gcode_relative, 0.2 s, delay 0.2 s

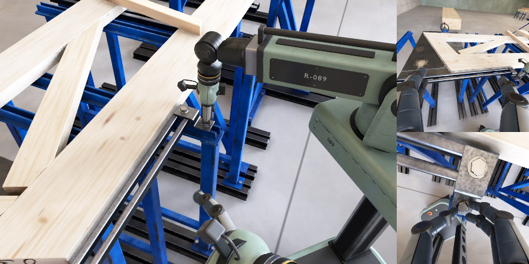R 332 -494 59, 0 0 -100, -44 -90 0, 16, tips 0 -17 145, 12 19 147, -12 12 144. L 586 -43 346, 45 -76 -48, -84 -54 5, 126, tips 0 75 145, 12 -74 147, -12 -74 147. Camera 634 165 782, -26 -63 -73, -93 37 1

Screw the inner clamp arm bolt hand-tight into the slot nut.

T1 G91 G1 X0.0 Y0.0 Z0.0 A0.0 B0.0 C0.0 S17.2
T1 M100 (thumb) 0.0 2.2 0.5
T1 M100 (index) 0.0 -3.4 -0.6
T1 M100 (middle) 0.0 -0.2 1.7
